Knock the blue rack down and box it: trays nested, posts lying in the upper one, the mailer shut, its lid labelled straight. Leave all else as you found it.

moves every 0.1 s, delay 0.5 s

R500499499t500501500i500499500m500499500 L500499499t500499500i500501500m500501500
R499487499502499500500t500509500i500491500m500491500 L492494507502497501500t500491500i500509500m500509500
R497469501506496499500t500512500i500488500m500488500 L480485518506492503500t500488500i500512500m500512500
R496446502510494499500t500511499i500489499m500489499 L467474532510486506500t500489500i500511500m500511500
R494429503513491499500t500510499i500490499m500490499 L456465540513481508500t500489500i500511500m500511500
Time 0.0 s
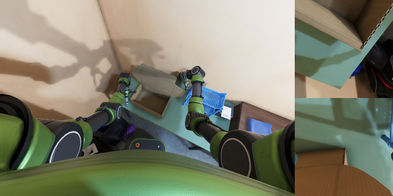C564 R567702383499600506587504450126t500425646i512574647m488574647e564644286 L454728363500600500493500400126t500575645i512426647m488426647e448641300

R493421503515490499500t500511500i500489500m500489500 L453459545516476508500t500489500i500511500m500511500
R492420504517489498500t500512500i500488500m500488500 L455456546520472507500t500489500i500511500m500511500
R490428508520487498500t500512500i500488500m500488500 L463456544524469505500t500489500i500511500m500511500
R486440512524484498500t500512500i500488500m500488500 L472456540528466503500t500489500i500511500m500511500
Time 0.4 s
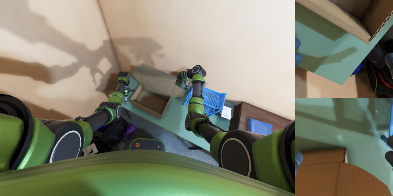C564 R566694383499599511588506453108t500437646i512562647m488562647e563645285 L449725368497600505500505400109t500564646i512438647m488438647e446641301

R481457517529481497500t500512500i500488500m500488500 L486456532530464499500t500489500i500511500m500511500
R476473522533478497500t500512500i500488500m500488500 L500457523531464494500t500489500i500511500m500511500
R475486525535478497500t500508500i500493500m500493500 L516456513530465488500t500489500i500512500m500512500
R476494524533479497500t500507499i500495499m500495499 L529457502530467483500t500497499i500503499m500503499
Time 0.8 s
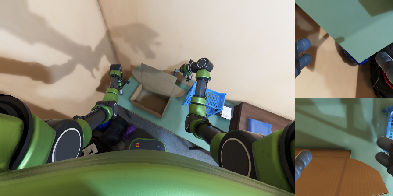C564 R564670386498596529593512466081t500450645i512548647m488548647e563646283 L435711384485596522527525407083t500550646i512451647m488451647e442640302

R482498518526484498500t500503500i500497500m500497500 L539456492528469479500t500488497i500509498m500509498
R489499511t500506499i500495500m500495500 L545455483525471475500t500497500i500502500m500502500
Rt500514497i500489498m500489498 L548452475522474471500t500489498i500508499m500508499
Rt500503500i500498500m500498500 L551450466519478467500t500501501i500499501m500499501
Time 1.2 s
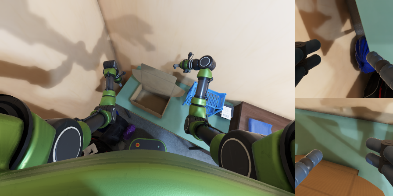C564 R557658393491581558598516493054t500464646i512535647m488535647e562647281 L433697394475586545560550438056t500537646i512464647m488464647e442645293

R500499499501499500500t500497502 L553448460516481465500i500500501m500500501
Rt500493502 L555447456514483463500
L552450456513485465500
L547455460512487468500
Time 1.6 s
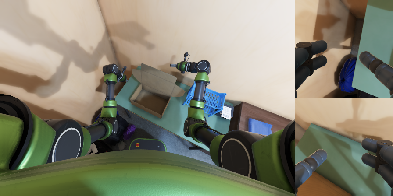C564 R552658399484567572599514510040t500472644i512529646m488529646e562648279 L446683391478577560587543477042t500529645i512470646m488470646e444651277

L535466469509490476500
L521480482
L509491492
hold
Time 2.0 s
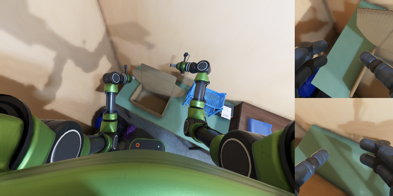C564 R552657399483566573598514510042t500470646i512529646m488529646e562648279 L461668380491572568599513500044t500530645i512470647m488470647e445654263

L500499499501500499500
hold
hold
hold
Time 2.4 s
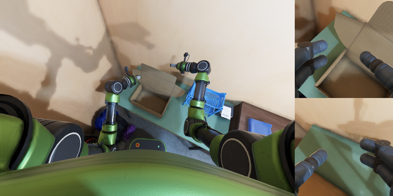C564 R552657399483566573598514511044t500469646i512530646m488530646e562648280 L472658372501567574599488510044t500531645i512470647m488470647e443654249

hold
L500500499
L500500499
R499499498 L500500498
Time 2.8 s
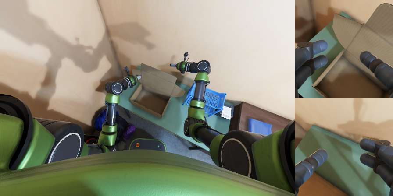C564 R552657399483566573598514510044t500469646i512530646m488530646e562648279 L473657371501566575598486511044t500531645i512470647m488470647e443654248

hold
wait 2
R500499499
hold
B500500499
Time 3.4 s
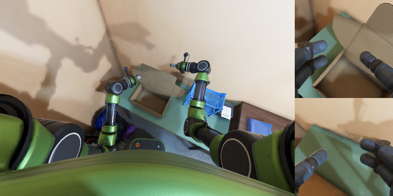C564 R552657399483566573598514510044t500469646i512530646m488530646e562648279 L473658371501566575598486510044t500531645i512470647m488470647e443654247

B499498492
B496495480
B493491466
B491488453
B489486443
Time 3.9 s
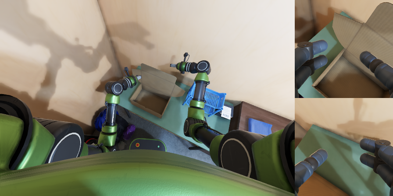C564 R552657399483566573598514510044t500469646i512530646m488530646e562648279 L473658371501566575598486510044t500531645i512470647m488470647e443654247

B487484435
B485483429
B485482425
B485482424
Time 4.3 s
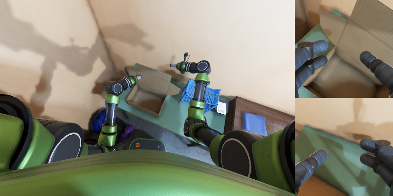C564 R553657399483567573599513510044t500469646i512530646m488530646e561648280 L473658370502566575598486510044t500531645i512470647m488470647e444654246

B486482427
B486484432
B488485440
B490488449
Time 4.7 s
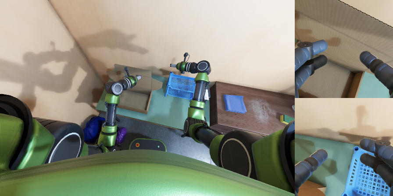C564 R552658399483566573598514510044t500469646i512530646m488530646e559648281 L472658371501566575598486510044t500531645i512470647m488470647e442654246

B493490461
B495494474
B498497488
hold
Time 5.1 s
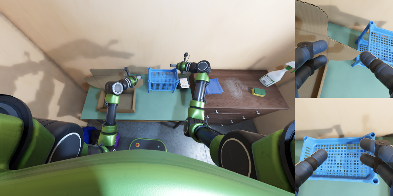C564 R552657399483566573598514511044t500469646i512530646m488530646e561648279 L472657371501566575599486511044t500531645i512470647m488470647e442654247

hold
hold
hold
hold
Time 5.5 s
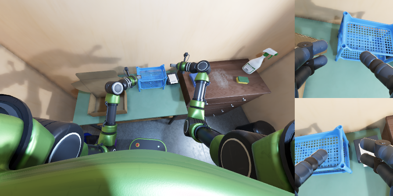C564 R552657399483566573598514511044t500469646i512530646m488530646e560648280 L472657371501566575599486511044t500531645i512470647m488470647e442654248

hold
hold
hold
hold
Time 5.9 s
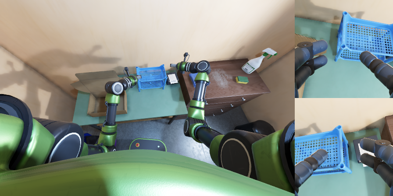C564 R552657399483566573598514510044t500469646i512530646m488530646e562648279 L473658371501566575598486510044t500531645i512470647m488470647e444654247

R499502499e500503501 L499502499e500503501
R500508498e500509501 L500509498e500509501
R500517498e500518501 L500517498e500518501
R500526499e500524500 L500526499e500524500
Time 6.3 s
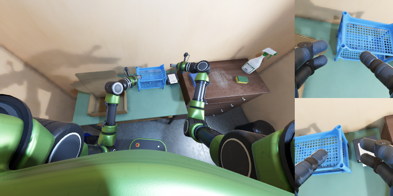C564 R552657399483566573598514510044t500469646i512530646m488530646e561648279 L473657371501566575598486510044t500531645i512470647m488470647e443654247

R500532499e500527500 L500532499e500527499
R500533499e500528500 L500533499e500528499
R500530499e500528500 L500530499e500528500
R500527499e500528501 L500527499e500528501
